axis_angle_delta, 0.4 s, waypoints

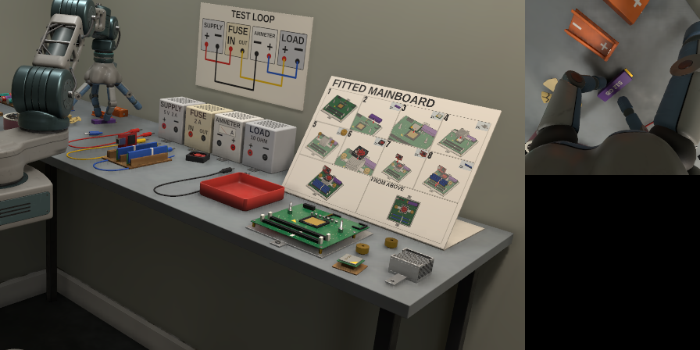R 612 350 30, 0 -1 -100, -17 -99 1, 35, tips 0 -27 158, 125 0 137, 0 27 157, -125 0 137. Base. Camera -587 -1243 469, 75 59 -29, 64 -76 9

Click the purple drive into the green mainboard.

position: 0.0 0.0 -1.2; rotation: 0.61 -0.79 0.05 0.2; gripper: 3.5; thumb: 0.0 0.0 0.0; index: 0.0 0.0 0.0; middle: 0.0 0.0 0.0; ring: 0.0 0.0 0.0
base: 0.0 0.0 0.0
